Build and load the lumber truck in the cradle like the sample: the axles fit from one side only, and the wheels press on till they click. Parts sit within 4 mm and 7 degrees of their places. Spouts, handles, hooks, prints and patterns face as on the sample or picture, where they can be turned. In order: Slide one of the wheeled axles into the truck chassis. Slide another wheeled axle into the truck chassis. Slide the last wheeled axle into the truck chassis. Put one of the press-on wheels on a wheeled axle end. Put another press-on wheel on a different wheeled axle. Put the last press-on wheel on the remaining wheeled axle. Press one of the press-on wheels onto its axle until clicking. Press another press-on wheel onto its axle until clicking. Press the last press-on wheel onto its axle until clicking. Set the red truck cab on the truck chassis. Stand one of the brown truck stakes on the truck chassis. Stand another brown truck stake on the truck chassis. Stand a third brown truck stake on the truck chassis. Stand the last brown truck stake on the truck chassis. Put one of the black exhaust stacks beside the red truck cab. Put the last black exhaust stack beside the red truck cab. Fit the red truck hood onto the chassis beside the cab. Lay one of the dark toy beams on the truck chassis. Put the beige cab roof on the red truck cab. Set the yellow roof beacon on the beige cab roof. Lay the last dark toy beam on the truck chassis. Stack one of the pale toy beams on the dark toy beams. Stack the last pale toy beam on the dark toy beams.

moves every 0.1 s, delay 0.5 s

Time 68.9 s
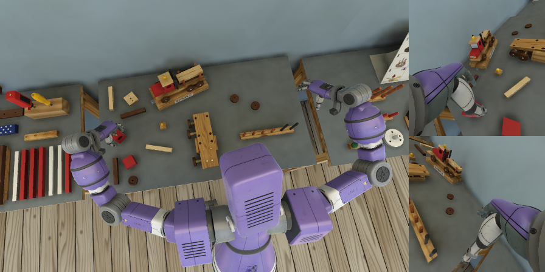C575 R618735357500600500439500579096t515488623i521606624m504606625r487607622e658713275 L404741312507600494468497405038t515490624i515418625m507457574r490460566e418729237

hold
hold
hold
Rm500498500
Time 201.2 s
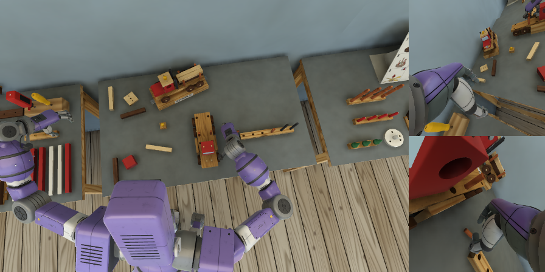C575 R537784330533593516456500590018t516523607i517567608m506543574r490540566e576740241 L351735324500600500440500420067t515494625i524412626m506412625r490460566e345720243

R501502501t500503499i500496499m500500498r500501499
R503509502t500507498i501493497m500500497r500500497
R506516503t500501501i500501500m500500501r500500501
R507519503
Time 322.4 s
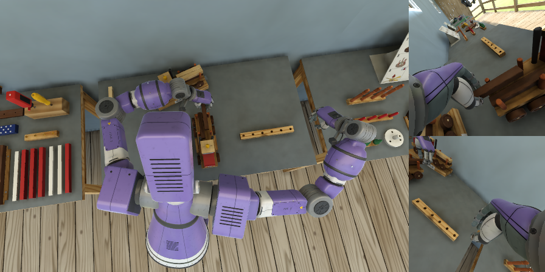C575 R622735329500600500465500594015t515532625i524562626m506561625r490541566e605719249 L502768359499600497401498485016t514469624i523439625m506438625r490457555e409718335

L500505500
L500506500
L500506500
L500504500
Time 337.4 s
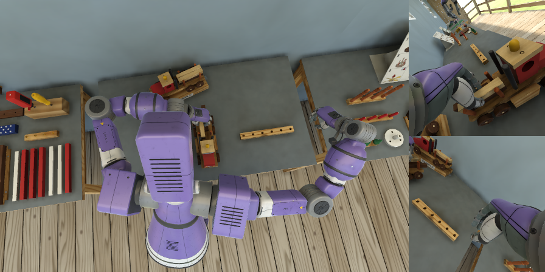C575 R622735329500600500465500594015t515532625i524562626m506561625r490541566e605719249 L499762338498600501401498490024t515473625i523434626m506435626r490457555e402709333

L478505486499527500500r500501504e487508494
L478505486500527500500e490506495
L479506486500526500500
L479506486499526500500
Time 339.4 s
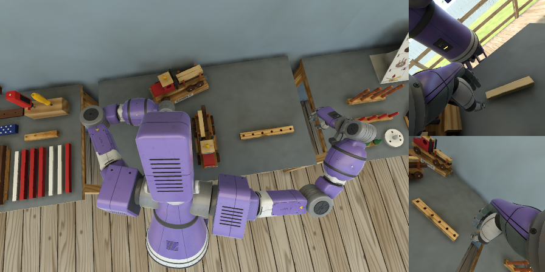C575 R622735329500600500465500594015t515532625i524562626m506561625r490541566e605719249 L459776311500600500502500600036t515479625i523428626m506428626r490460566e393721327

hold
hold
hold
hold
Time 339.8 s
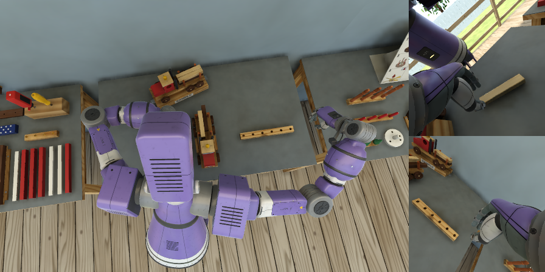C575 R622735329500600500465500594015t515532625i524562626m506561625r490541566e605719249 L457778310500600500514500599036t515479625i523428626m506428626r490460566e393722327

L500508500
L500517500
L499521499
L499520500
L500517500
L501513500
L500508500
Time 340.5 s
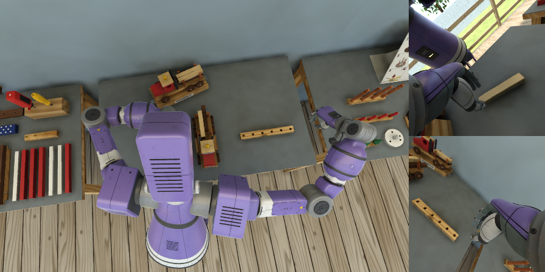C575 R622735329500600500465500594015t515532625i524562626m506561625r490541566e605719249 L457782310500600500514500599036t515479625i523428626m506428626r490460566e393724327

hold
hold
hold
Lt500493500i500506500m500506500
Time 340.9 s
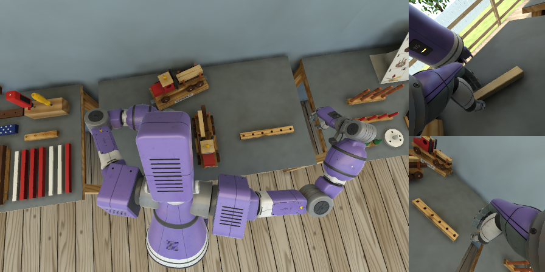C575 R622735329500600500465500594015t515532625i524562626m506561625r490541566e605719249 L457789310500600500514500599036t515479625i523428626m506428626r490460566e393728326

hold
Lt500493500i500506500m500506500
Lt500494499i500506499m500506499
Lt500494500i500506500m500506500
Lt500494500i500505500m500506500
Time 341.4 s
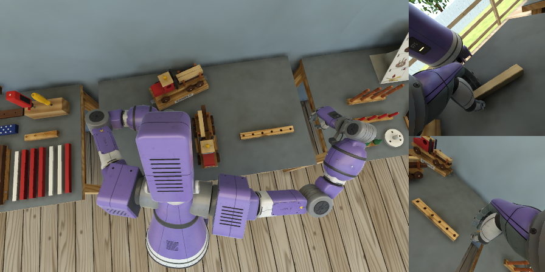C575 R622735329500600500465500594015t515532625i524562626m506561625r490541566e605719249 L457790310500600500514500599034t515478625i523429626m506429626r490460566e393728326

Lt500496498i500501499m500501499
Lt501488496i499504498m500504497r500500498
Lt502481493i499508497m500508496r500500497
Lt502480493i499510497m499509496r500500497
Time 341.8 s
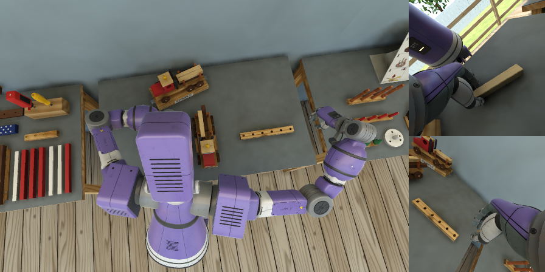C575 R622735329500600500465500594015t515532625i524562626m506561625r490541566e605719249 L457790310500600500514500599019t515470625i524437626m506437626r490460566e393728326

L500493500m499510496r500500497
L500481500i498510497r500500497
L504471504500496500500r500500497e499485503
L511468511500488500500r500499497e500482504
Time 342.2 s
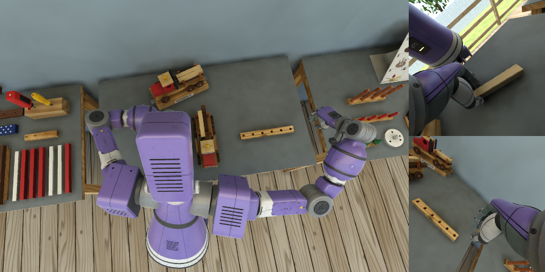C575 R622735329500600500465500594015t515532625i524562626m506561625r490541566e605719249 L457790310500600500514500599016t515468624i524437625m507437625r490460564e393728326

L517470519500480501500
L521475523500476500500
L523477525500474500500r500499498
L523478525500473500500
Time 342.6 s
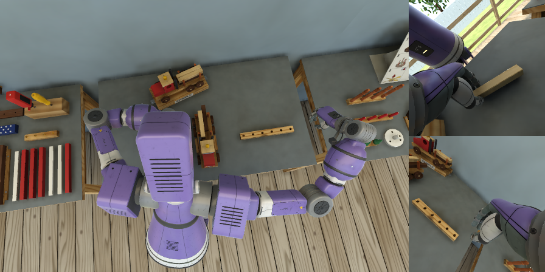C575 R622735329500600500465500594015t515532625i524562626m506561625r490541566e605719249 L457783310500600500512500599016t516468624i524437625m506437625r490460560e393725326

L522479525500473500500
L522479525500473500500r500499499e502488503
L522481524500473500500e503487503
L522482525501473499500
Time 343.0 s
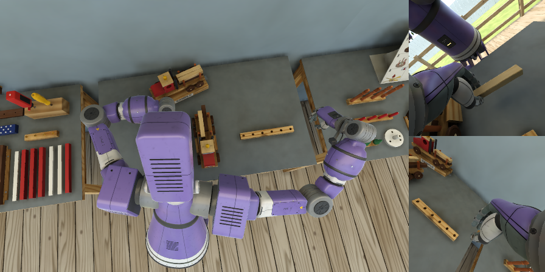C575 R622735329500600500465500594015t515532625i524562626m506561625r490541566e605719249 L465772319500600500480500598016t516468624i523437625m506437625r490459558e394720328

L523484525501473499500
L522487524500474500500
L522489524500474500500
L522492525500474500500e505490503
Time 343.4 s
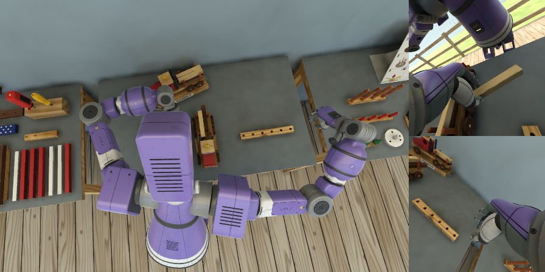C575 R622735329500600500465500594015t515532625i524562626m506561625r490541566e605720249 L476762331499600500440500580016t516468624i523437625m506437625r490457556e395715329

L522493525500474500500
L522493525501473500500
L522494524501473499500
L523493524501473499500
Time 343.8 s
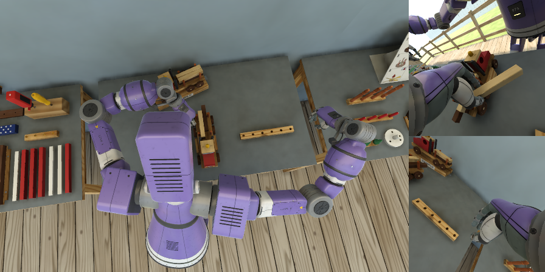C575 R622735329500600500465500594015t515532625i524562626m506561625r490541566e605719249 L484757340499600500417499555016t516468624i523437625m506437625r490457556e397712331

L521498523500475500500
L519505521500477500500e514491505
L514513515501483500500e509496503
L506518507501492500500t501482494i499511496e506503502
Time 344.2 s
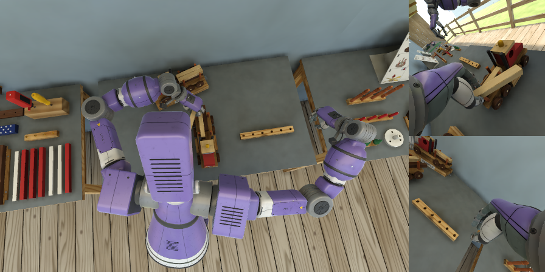C575 R622735329500600500465500594015t515532625i524562626m506561625r490541566e605719249 L493754351500600500402500519016t516468624i523437625m506437625r490457556e401708333

L501517501
L500510500
hold
L500500499
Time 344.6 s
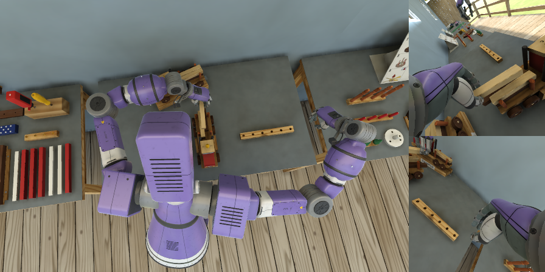C575 R622735329500600500465500594015t515532625i524562626m506561625r490541566e605719249 L501757360499600500401499486016t516468624i523437625m506437625r490457556e407705335

hold
hold
hold
hold
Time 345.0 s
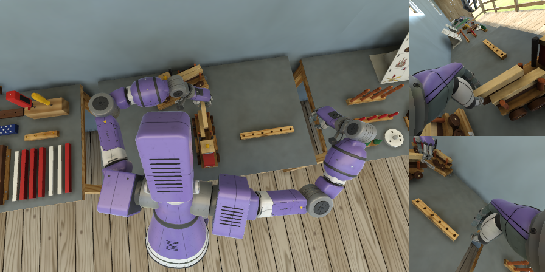C575 R622735329500600500465500594015t515532625i524562626m506561625r490541566e605719249 L501760360499600500401499485016t515468624i524438625m506437625r490457556e407707335

L500501501
L501503501499499499500
L502504501498499498500
L501505500
L501505500
L500505500500499500500
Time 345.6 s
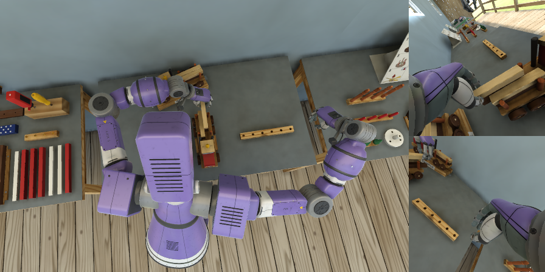C575 R622735329500600500465500594015t515532625i524562626m506561625r490541566e605719249 L501760360499600500401499486016t515468624i524438625m506437625r490457556e407707335

L500505500
L500505500
L500505500
L500505500
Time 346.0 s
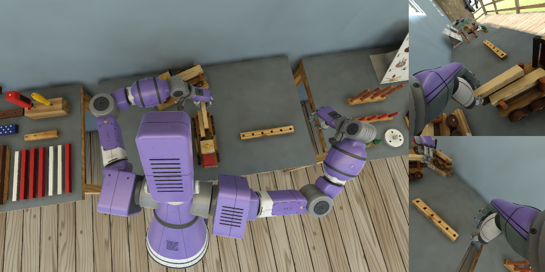C575 R622735329500600500465500594015t515532625i524562626m506561625r490541566e605719249 L502762360501600499401501485016t515468624i524438625m506437625r490457556e407709335

L500505500
L500505500
L500505500
L500505500
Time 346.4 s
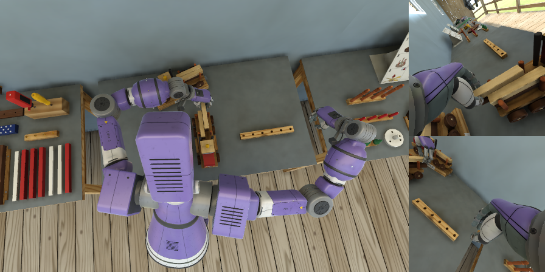C575 R622735329500600500465500594015t515532625i524562626m506561625r490541566e605719249 L502765360501600499401501484016t515468624i524438625m506437625r490457556e407710335

L500504500
hold
hold
hold
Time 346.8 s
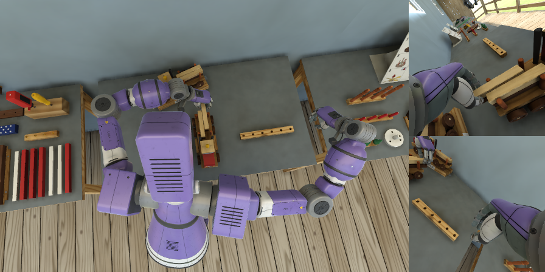C575 R622735329500600500465500594015t515532625i524562626m506561625r490541566e605719249 L502767360501600499401501484016t515468624i524438625m506437625r490457556e407711335

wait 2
Lt501490497i499505498m500505498
L500499500t499500500i500501500m500501500
Lt500501500i500499500m500499500
L500498500t500501500i500498500m500498500
Lt500501500i500498500m500497500
L500500502t500502500i500497500m500497500
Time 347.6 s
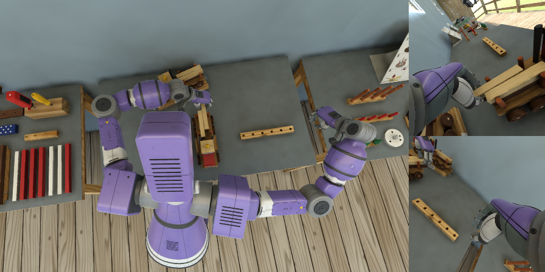C575 R622735329500600500465500594015t515532625i524562626m506561625r490541566e605719249 L502768360501600499401501484016t515468624i524438625m506437625r490457556e407712335

L499501508t500505500i500495500m500495500r500501504
L498502515r500502506
L497502519i500497500r500503507
L496502519r500501505
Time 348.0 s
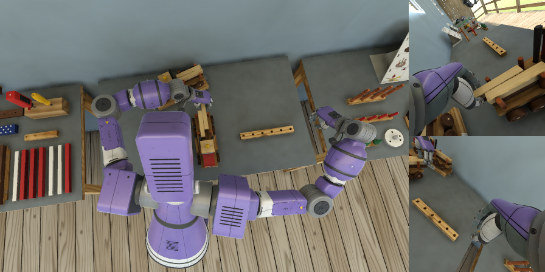C575 R622735329500600500465500594015t515532625i524562626m506561625r490541566e605719249 L502767360501600499401501484020t515471624i524436625m506436625r490457556e407711335

L493504514t500501500r500500504e500501500
L490508509
L487512504
L486513500
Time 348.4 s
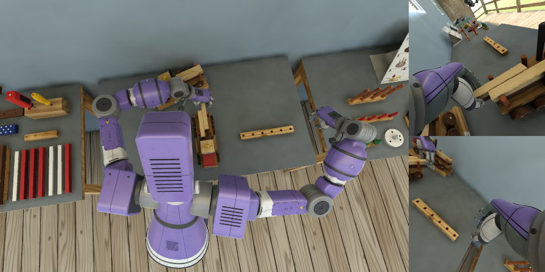C575 R622735329500600500465500594015t515532625i524562626m506561625r490541566e605719249 L501768364501600498401501484030t515475624i524431625m506431625r490459561e408713335

L491508499
hold
L500500500
hold
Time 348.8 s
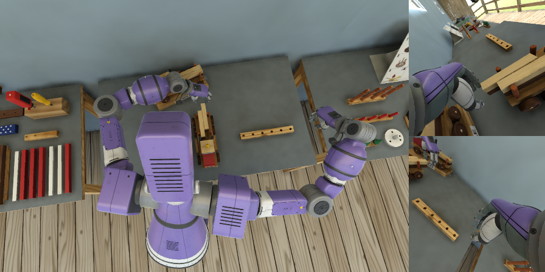C575 R622735329500600500465500594015t515532625i524562626m506561625r490541566e605719249 L498770369501600498401501484031t515476624i524430625m506430625r490459565e407714335

hold
hold
hold
L500500499
L501500497
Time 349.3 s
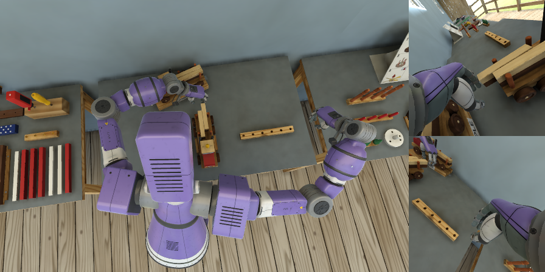C575 R622735329500600500465500594015t515532625i524562626m506561625r490541566e605719249 L495773369501600499401501484031t515476624i524430625m506430625r490459566e405715334

L501500495
L501500494
L501500494
L501500494
L501500494
L501500494
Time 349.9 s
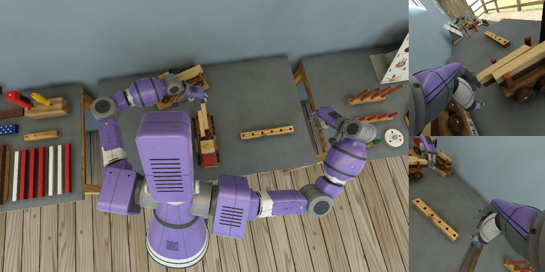C575 R622735329500600500465500594015t515532625i524562626m506561625r490541566e605719249 L495773368501600499401501484031t515476624i524430625m506430625r490459566e405715334

L501500494
L500500494i499499500
L500500495
L501500495i500499501
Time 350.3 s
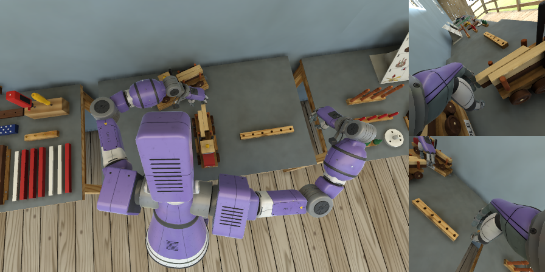C575 R622735329500600500465500594015t515532625i524562626m506561625r490541566e605719249 L495773365501600499401501484031t515476624i524430625m506430625r490459566e404715334

L501500494
L501500494i500501500
L501500494
L501500494
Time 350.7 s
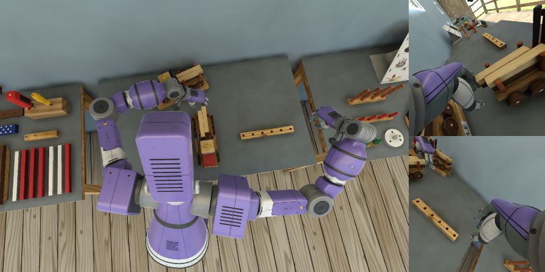C575 R622735329500600500465500594015t515532625i524562626m506561625r490541566e605719249 L495773363501600499401501484032t515476624i523430625m506430625r490459566e403715333

L501500494i501500500e499496500
L501500495
L501500496
hold
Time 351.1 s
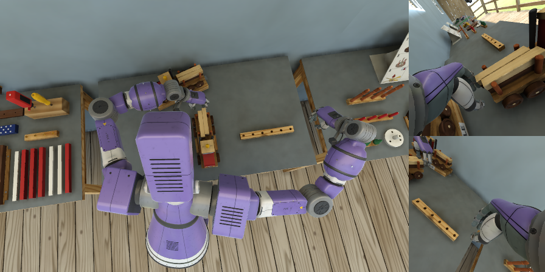C575 R622735329500600500465500594015t515532625i524562626m506561625r490541566e605719249 L496773361501600499401501484031t515476624i523430626m506430625r490459566e403715333

hold
hold
L499493506t500505500i500494500m500495500
L498485514t500511500i500489500m500489500
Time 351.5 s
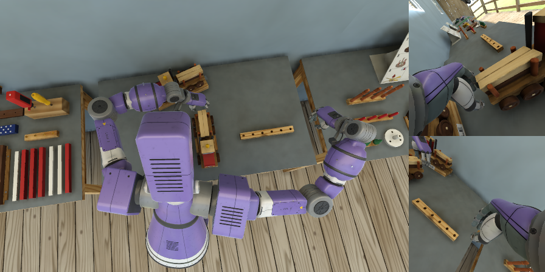C575 R622735329500600500465500594015t515532625i524562626m506561625r490541566e605719249 L496773359501600499401501484031t515476624i524430625m506430625r490459566e403714333

L498473520t500514500i500486500m500486500
L497465520
L498458513e502480501
L499458505e501477500
L500465501
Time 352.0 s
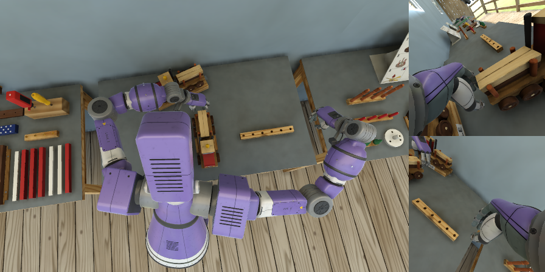C575 R622735329500600500465500594015t515532625i524562626m506561625r490541566e605719249 L496771360501600498401501484037t515479624i524427626m506427625r490459566e403713333

L501475500
L501487500
L500496500
hold
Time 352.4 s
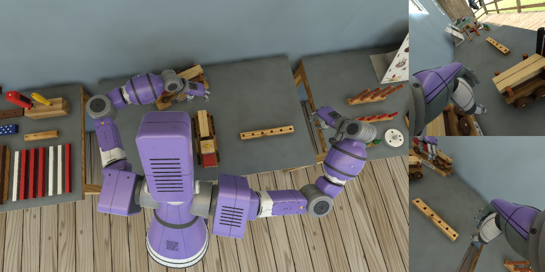C575 R622735329500600500465500594015t515532625i524562626m506561625r490541566e605719249 L495754367501600499401501484061t515491624i524415626m506415625r490459566e404705334

L500500500
hold
hold
hold
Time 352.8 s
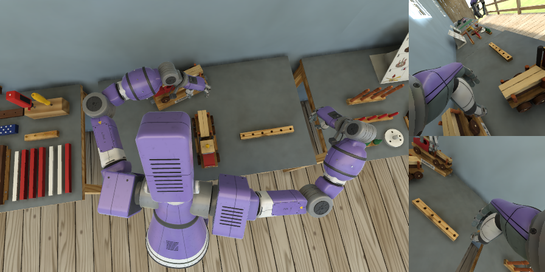C575 R622735329500600500465500594015t515532625i524562626m506561625r490541566e605719249 L495747367501600499401501484061t515491624i524415626m506415625r490459566e404702334

hold
hold
hold
hold
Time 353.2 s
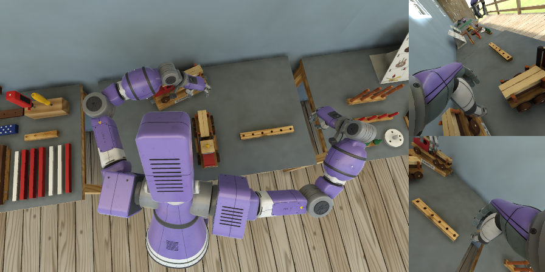C575 R622735329500600500465500594015t515532625i524562626m506561625r490541566e605719249 L495747367501600499401501484061t515491624i524415626m506415625r490459566e404702334

hold
hold
hold
hold
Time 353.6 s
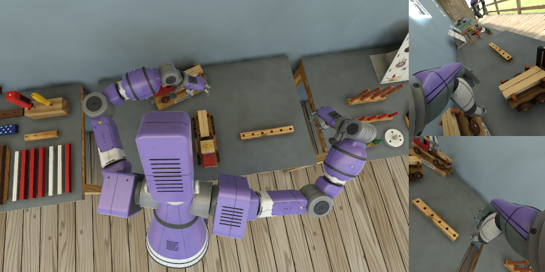C575 R622735329500600500465500594015t515532625i524562626m506561625r490541566e605719249 L495747367501600499401501484061t515491624i524415626m506415625r490459566e404702334

done
